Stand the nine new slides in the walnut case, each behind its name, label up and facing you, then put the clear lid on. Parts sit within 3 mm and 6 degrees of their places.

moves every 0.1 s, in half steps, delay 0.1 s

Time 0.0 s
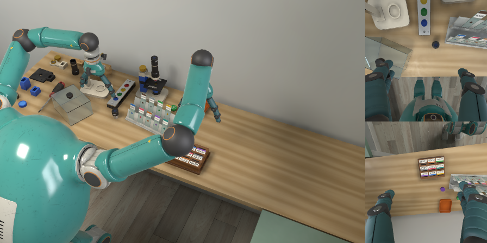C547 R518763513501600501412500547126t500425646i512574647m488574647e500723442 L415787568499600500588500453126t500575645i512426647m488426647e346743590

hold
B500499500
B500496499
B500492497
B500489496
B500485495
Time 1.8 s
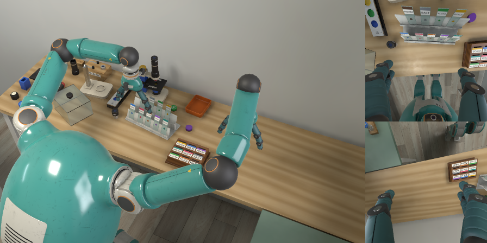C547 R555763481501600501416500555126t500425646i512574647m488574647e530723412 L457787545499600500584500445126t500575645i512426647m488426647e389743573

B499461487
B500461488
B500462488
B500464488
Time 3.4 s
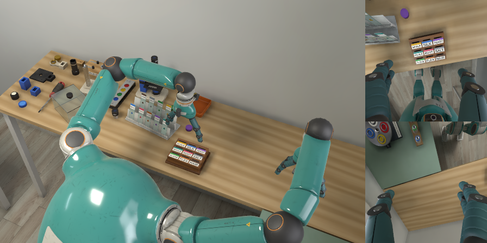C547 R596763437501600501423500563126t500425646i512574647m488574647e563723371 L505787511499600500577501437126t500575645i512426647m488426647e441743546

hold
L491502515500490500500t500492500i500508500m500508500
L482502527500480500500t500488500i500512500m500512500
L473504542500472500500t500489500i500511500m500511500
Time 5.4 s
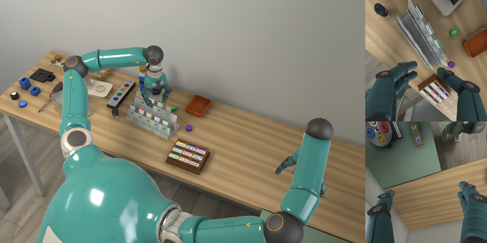C547 R595763437501600501423500563126t500425646i512574647m488574647e563723371 L476792555500600500592500540039t500531646i512475647m488475647e402746551

L468506552500462500500t500487497i500507498m500507498
L468504552500462500500t500501501i500495501m500495501
L466506552500464500500t500502501
L466506552502464500500
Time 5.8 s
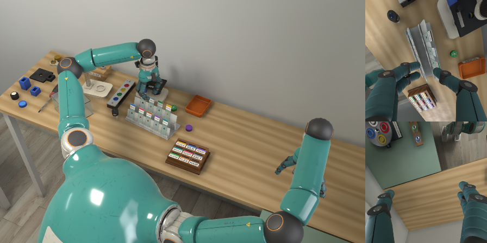C547 R595763437501600501423500563126t500425646i512574647m488574647e563723371 L469793567500600499577500564024t500522643i512481645m488481645e397747550

L467504550502464500500t500502501i500497501m500497501e484496495
L475502540500470500500
L482502527500478500500
L491504515500488500500
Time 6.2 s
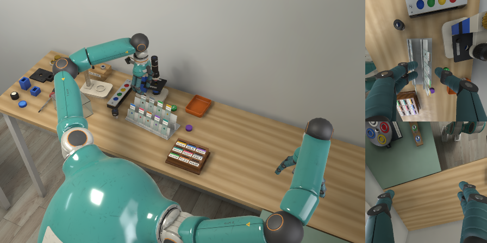C547 R595763437501600501423500563126t500425646i512574647m488574647e563723371 L462794577500600500558500581034t500526645i512475646m488475646e393746549

L495502508
hold
hold
hold
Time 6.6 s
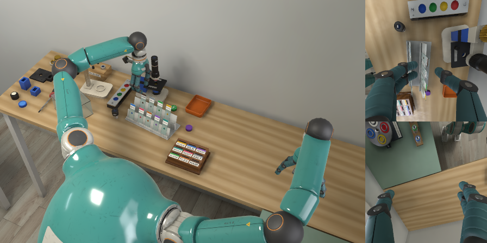C547 R595763437501600501423500563126t500425646i512574647m488574647e563723371 L460794579500600500554500584034t500526645i512475647m488475647e392747549

L504508506494500504500t500496500i500505500m500505500
L507520510487500511500
L509530511481502513500t500495500i500505500m500505500
L507536510481502513500t500496500i500505500m500505500
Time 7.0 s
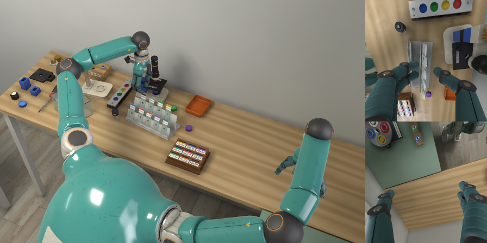C547 R595763437501600501423500563126t500425646i512574647m488574647e563723371 L461797580495600493554508584027t500523645i512479647m488479647e396748550

L502538506483500513500t500496500i500505500m500505500
L500536500485500511500t500496500i500505500m500505500
L498530496490500507500t500496500i500505500m500505500
L498522496t500496500i500505500m500505500
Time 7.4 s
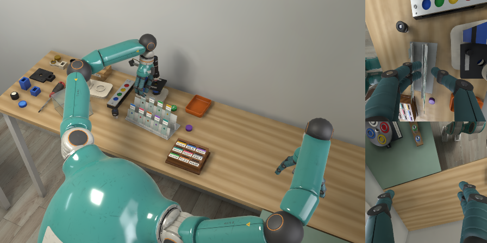C547 R595763437501600501423500563126t500425646i512574647m488574647e563723371 L461805581487597481553523582017t500518645i512484647m488484647e405752553

L498512498t500496500i500505500m500505500
Lt500496500i500505500m500505500
L500500500t500496500i500505500m500505500
Lt500496500i500505500m500505500
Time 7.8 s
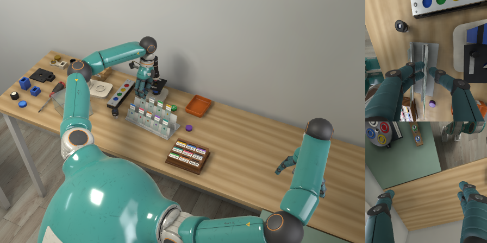C547 R595763437501600501423500563126t500425646i512574647m488574647e563723371 L461807580487597481553524582007t500514645i512490647m488490647e405753553

Lt500496500i500505500m500505500
Lt500496500i500504500m500504500
Lt500496501
Lt500497498i500503498m500503498
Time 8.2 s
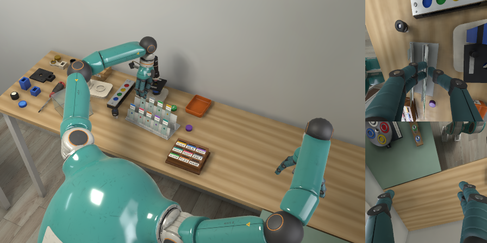C547 R595763437501600501423500563126t500425646i512574647m488574647e563723371 L461807580487597481553524582000t500510646i512494647m488494647e405753553

Lt500490495i500509496m500508496
L500496500t500484490i500514492m500514492
L500474500t500481489i500516492m500516492
L502448498i500516492
L507424491
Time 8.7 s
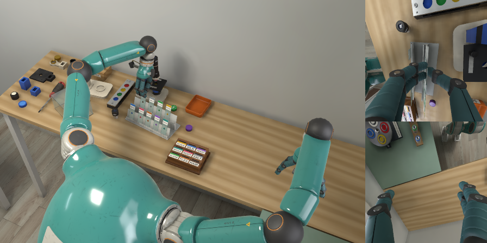C547 R595763437501600501423500563126t500425646i512574647m488574647e563723371 L461804580487597481553524582000t500508644i512495646m488495646e405752553

L515414479e515454491
L533432454502498502500e515454489
L549460430506496504500e520468493
L558486418508496503500e524482496
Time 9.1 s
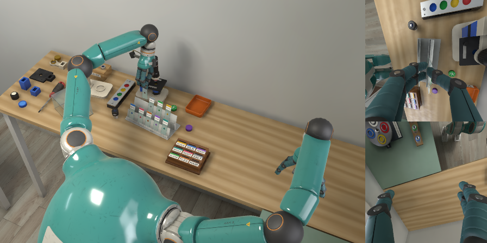C547 R595763437501600501423500563126t500425646i512574647m488574647e563723371 L465789576487597481552523582000t500508644i512495646m488495646e408744551

L562498416508496501500
L562502416506496502500
L562500414506496502500
L562500414506496502500
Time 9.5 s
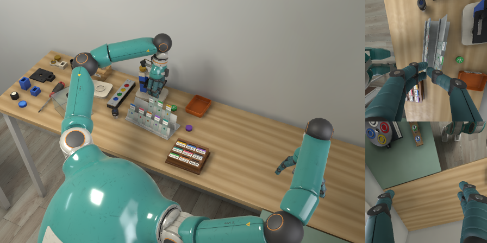C547 R595763437501600501423500563126t500425646i512574647m488574647e563723371 L477787558485598487549519585000t500508644i512495646m488495646e414741551

L562502414506496502500
L562502416506496502500e565482485
L562500416506496504500
L562500416506496504500
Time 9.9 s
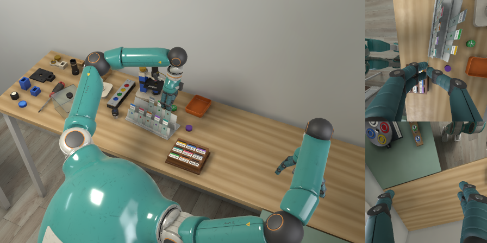C547 R595763437501600501423500563126t500425646i512574647m488574647e563723371 L491787540484598492547515587000t500508644i512495646m488495646e426739549

L562502416506496502500
L560502416506496502500
L562502414506496502500
L562502414506496502500
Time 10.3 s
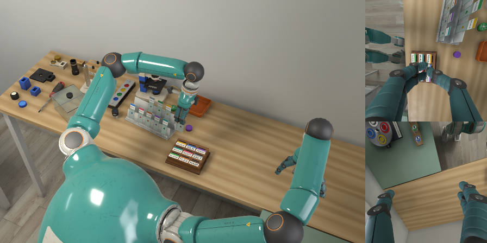C547 R595763437501600501423500563126t500425646i512574647m488574647e563723371 L504788522481598497544511589000t500508644i512495646m488495646e443736543

L560508418506496502500
L549534432506498502500
L537560451
L518564475502498500500
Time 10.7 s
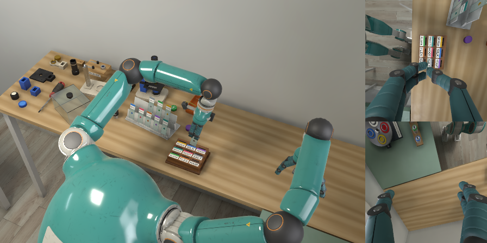C547 R595763437501600501423500563126t500425646i512574647m488574647e563723371 L517791505480598501541507591000t500508644i512495646m488495646e460736533

L505552492
L500532500
L500514500
L500504500
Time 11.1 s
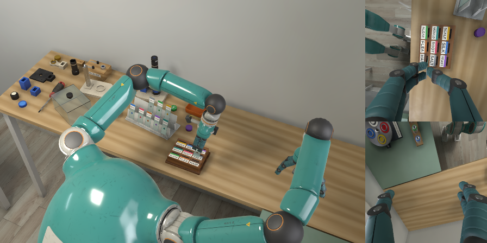C547 R595763437501600501423500563126t500425646i512574647m488574647e563723371 L519802502480598502541507591000t500508644i512495646m488495646e463741533

hold
hold
hold
L496506498
L494514494498500500500
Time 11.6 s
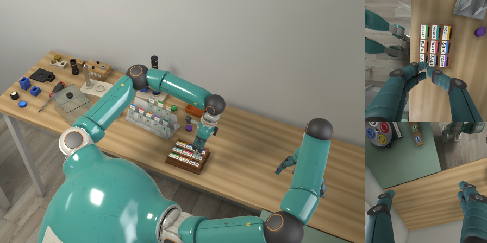C547 R595763437501600501423500563126t500425646i512574647m488574647e563723371 L519802502480598502541507591000t500508644i512495646m488495646e463741533

L496516496
L502514498
L506512498
L504514498500500498500
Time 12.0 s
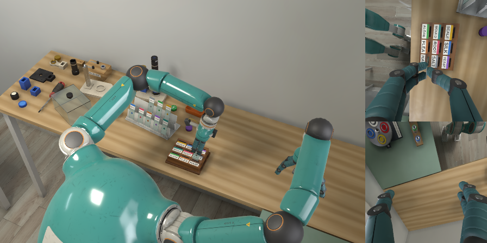C547 R595763437501600501423500563126t500425646i512574647m488574647e563723371 L518805501480598501541507591000t500508644i512495646m488495646e463743533

L492516505495500486500e472504524
L481518511488500477500e443504544
L481520511488500477500
L486522507491500483500
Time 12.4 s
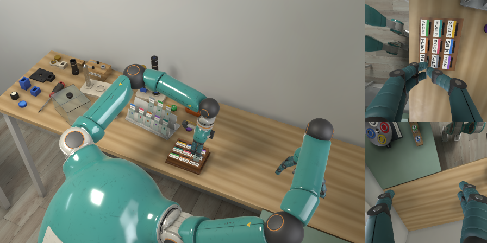C547 R596763437501600501423500563126t500425646i512574647m488574647e563723371 L517809501488599497541507591000t500508644i512495646m488495646e458744538

L494518502495500490500
L498510500
hold
L500502500
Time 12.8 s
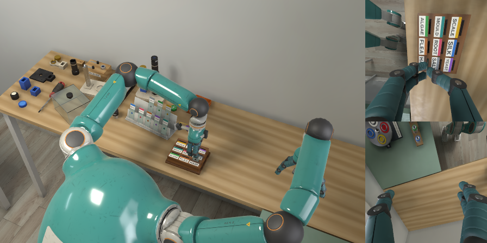C547 R595763437501600501423500563126t500425646i512574647m488574647e563723371 L516812502497600493542507590000t500508644i512495646m488495646e452746542

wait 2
L500502500t500491496i500508496m500508496
L500504500t500499500i500501500m500501500
L500502500t500502500i500499500m500499500
L500492500t500503500i500497500m500497500
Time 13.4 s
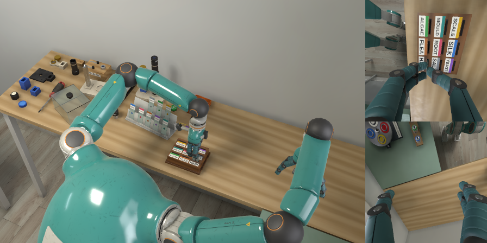C547 R595763437501600501423500563126t500425646i512574647m488574647e563723371 L516813502497600493542507590000t500508645i512495646m488495646e452746542

L500468502t500503499i500496499m500496499
L496444506t500508500i500490500m500490500
L482430525500502500500t500516500i500483500m500483500
L467432548502504500500t500513501
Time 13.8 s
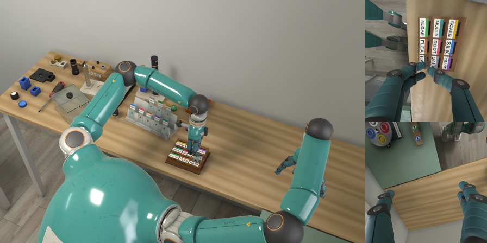C547 R595763437501600501423500563126t500425646i512574647m488574647e563723371 L515807503497600493542507590005t500513644i512490646m488490646e451743542

L453454571502504500500
L444480584502504500500i500495500m500495500
L440496590502506498500
L440498592502506498500t500501500
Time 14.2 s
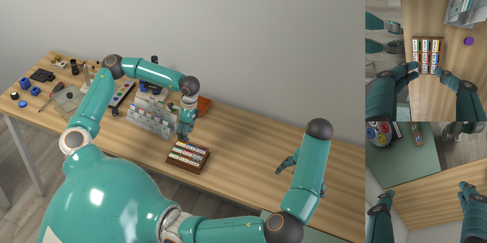C547 R595763437501600501423500563126t500425646i512574647m488574647e563723371 L506797516497600495544506589032t500525645i512476646m488476646e438740546

L440498592504504500500e421502515
L440498592504504500500e424498509
L440496590504506500500
L440496590502506500500
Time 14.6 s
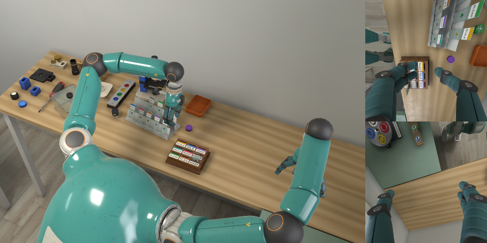C547 R595763437501600501423500563126t500425646i512574647m488574647e563723371 L493796536499600497548504588034t500526645i512475646m488475646e420741550

L438498592502504500500
L440498592504504500500
L440498592504506500500
L444496586504506498500
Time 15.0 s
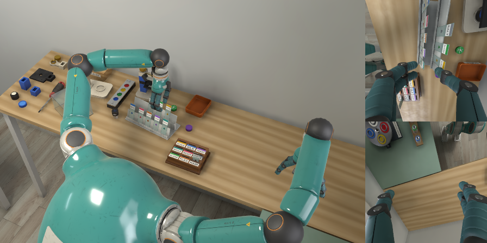C547 R595763437501600501423500563126t500425646i512574647m488574647e563723371 L480795556499600498551502586034t500526645i512475646m488475646e406743551

L455498569
L467498550502502500500
L482500529
L493500513
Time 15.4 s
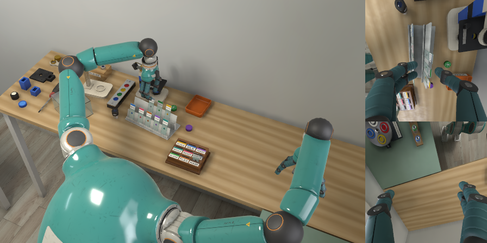C547 R595763437501600501423500563126t500425646i512574647m488574647e563723371 L470795571500600499554500584034t500526645i512475646m488475646e399745550

L498500504
hold
hold
L500500498
L500502500t500496500i500504500m500503500
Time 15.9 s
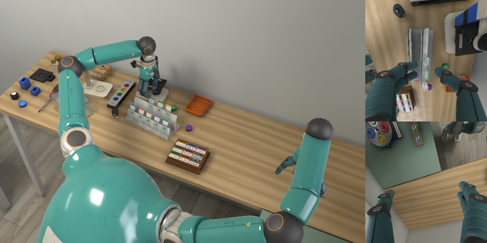C547 R595763437501600501423500563126t500425646i512574647m488574647e563723371 L469795573500600500554500584034t500526645i512475646m488475646e398745550

L504508506492500505500m500504500
L509516511485500511500t500496500i500504500m500504500
L511526513479502515500t500496500i500504500m500504500e555510510
L511534511475502516500t500496500i500504500m500504500e557512508
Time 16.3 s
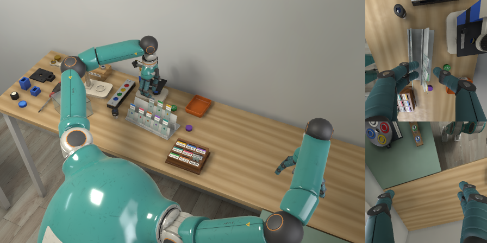C547 R595763437501600501423500563126t500425646i512574647m488574647e563723371 L470797574496600494554507584027t500523645i512478646m488478646e402746551

L507536508477500516500t500496500i500504500m500504500
L502534504481500513500t500496500i500504500m500504500
L498528500488500507500t500496500i500504500m500504500
L498522496496500502500t500496500i500504500m500504500
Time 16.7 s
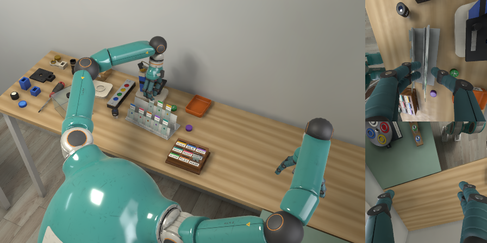C547 R595763437501600501423500563126t500425646i512574647m488574647e563723371 L471804575485596478553527581018t500518645i512483646m488482646e413749553

L498512496t500496500i500504500m500504500
Lt500496500i500504500m500504500
Lt500496500i500504500m500504500
Lt500496500i500505500m500504500
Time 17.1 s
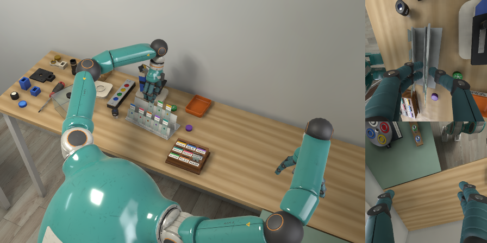C547 R595763437501600501423500563126t500425646i512574647m488574647e563723371 L470807574484596476552529580009t500513645i512487646m488487646e414751553

L500500500t500496500i500505500m500504500
Lt500496500i500505500m500504500
Lt500496500i500505500m500504500
Lt500501500m500505500
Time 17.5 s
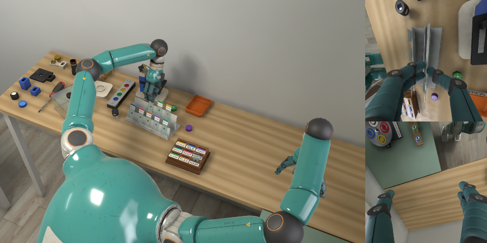C547 R595763437501600501423500563126t500425646i512574647m488574647e563723371 L470807574484596476552528580000t500509645i512492647m488491646e414751553

Lt500497499i500502499m500502499
L500496500t500490495i500507496m500506497
L500476500t500482490i500512493m500510494
L500448500t500480488i500515492m500514492
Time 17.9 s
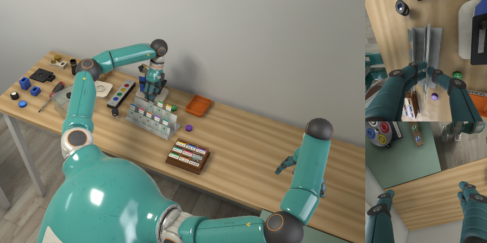C547 R595763437501600501423500563126t500425646i512574647m488574647e563723371 L470806574484596476552529580000t500508645i512494647m488493646e414751553

L505424492t500481489m500514493
L517414479e517456489
L535432457504498502500t500482490e521450485
L552460434510496503500
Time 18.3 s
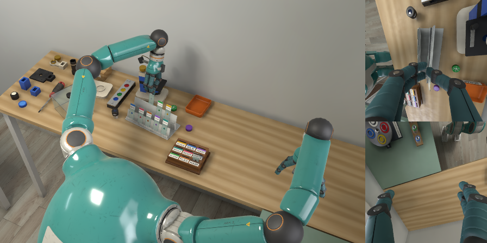C547 R595763437501600501423500563126t500425646i512574647m488574647e563723371 L472792573484596476552528580000t500506644i512494646m488494646e415744551

L561484422510496503500
L563496420510496501500
L565502419510496501500
L564502417508496501500
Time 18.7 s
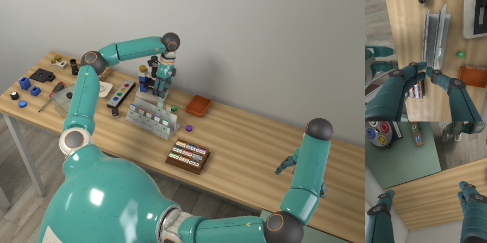C547 R595763437501600501423500563126t500425646i512574647m488574647e563723371 L484787558483597483550523584000t500506644i512494646m488494646e422739549

L564502417508494501500
L563500420508496501500
L563500420510496501500e564480474
L564502417510496501500
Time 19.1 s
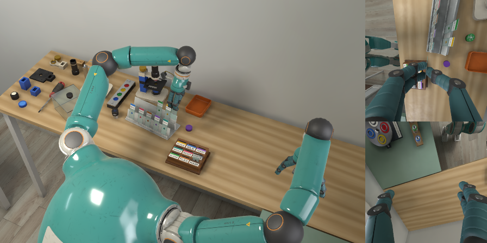C547 R595763437501600501423500563126t500425646i512574647m488574647e563723371 L498787540482598490546518587000t500506644i512494646m488494646e434736546

L564500417510496501500
L564500417508496501500
L563504420508496501500
L561512424510496501500
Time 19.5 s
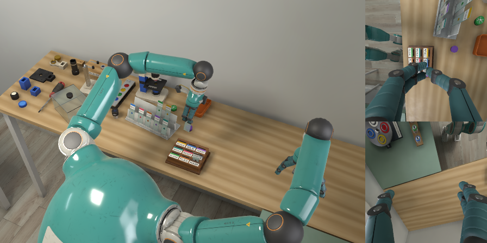C547 R595763437501600501423500563126t500425646i512574647m488574647e563723371 L512787523481598497544512589000t500506644i512494646m488494646e449733539

L548540439508496501500
L531566460
L515568483502498500500
L504554496
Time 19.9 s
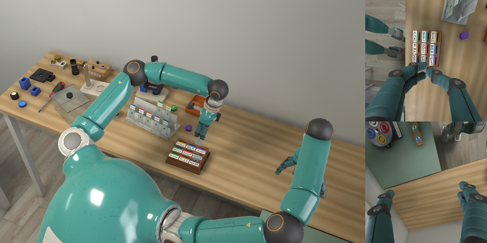C547 R596763437501600501423500563126t500425646i512574647m488574647e563723371 L522795510479598502541507591000t500506644i512494646m488494646e462736531

L500532500
L500514500
hold
L500502500
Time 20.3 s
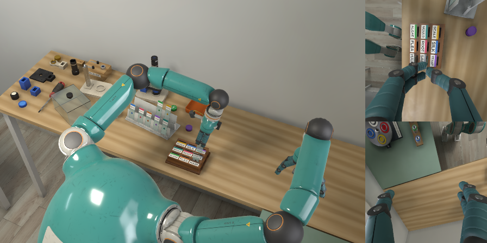C547 R595763437501600501423500563126t500425646i512574647m488574647e563723371 L522803509479598502541507591000t500506644i512494646m488494646e464739532

hold
L500500500
hold
L500504498502496498500
L498508496504492498500
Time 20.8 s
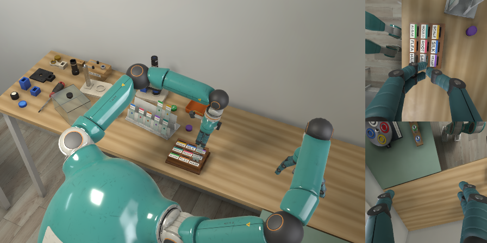C547 R595763437501600501423500563126t500425646i512574647m488574647e563723371 L522803509479598502541507591000t500506644i512494646m488494646e464739532

L500510498502494498500
L502512498
L504514498
L504514498500500498500
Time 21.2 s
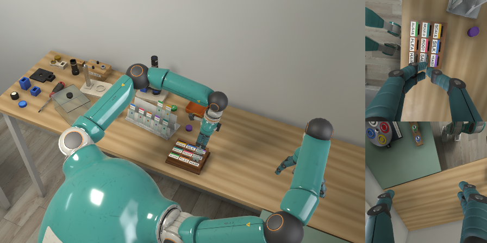C547 R595763437501600501423500563126t500425646i512574647m488574647e563723371 L523805509481598503537505593000t500506644i512494646m488494646e464740532

L494516504495498486500
L481518511488500475500e441502546
L479520511488500475500
L486522507491500483500
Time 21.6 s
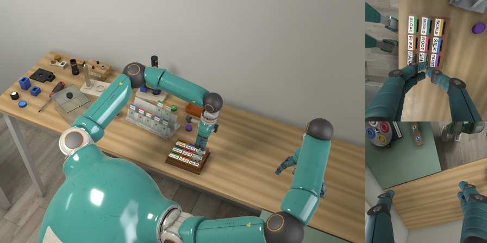C547 R596763437501600501423500563126t500425646i512574647m488574647e563723371 L521809509490599499538505593000t500506644i512495646m488493646e458741537

L494518502
L498510500
hold
hold
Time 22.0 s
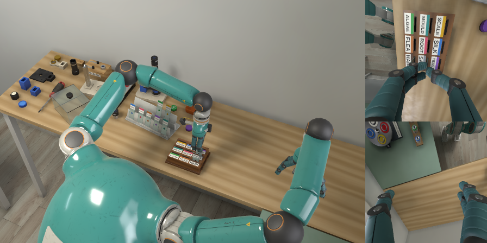C547 R596763437501600501423500563126t500425646i512574647m488574647e563723371 L520812510498600495538506592000t500506644i512495646m488493646e452743541

hold
L502502500t500491496i500508497m500507497
L502504500t500500499i500501500m500501500
L500502500t500501500i500499500m500498500
L498492500t500502500i500497500m500497500
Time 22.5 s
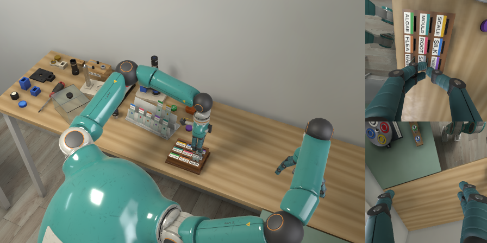C547 R595763437501600501423500563126t500425646i512574647m488574647e563723371 L520813510498600495538506592000t500507645i512494646m488493646e453743541

L498470500t500503500i500496500m500496500
L496446504t500508500i500490500m500492500
L484430523500502498500t500516500i500484500m500485500
L467430544502504498500
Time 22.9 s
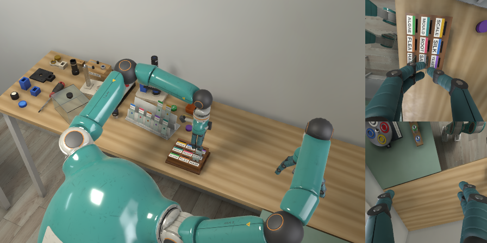C547 R595763437501600501423500563126t500425646i512574647m488574647e563723371 L519807510498600495538506592005t500512645i512490646m488489646e451740541

L452452565502506500500i500490500
L443480580502508500500t500504501m500495501
L438494586502508500500
L436496587502508500500e423502521
